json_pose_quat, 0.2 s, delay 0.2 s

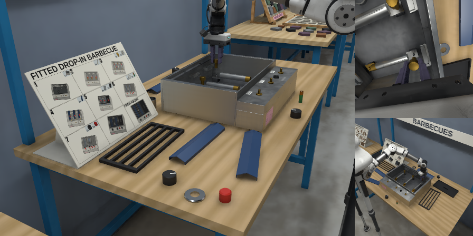R 762 -295 119, -1 1 -100, 99 -10 -1, 24. Base. Camera 149 1122 543, 46 -79 -42, -87 -49 -2
{"arm": {"position": [0.762, -0.295, 0.119], "rotation": [0.004, -0.742, -0.671, 0.000], "gripper": 0.024}, "base": [0.000, 0.000, 0.000]}

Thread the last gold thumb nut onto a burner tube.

{"arm": {"position": [0.761, -0.295, 0.107], "rotation": [0.002, -0.742, -0.670, 0.001], "gripper": 0.001}}
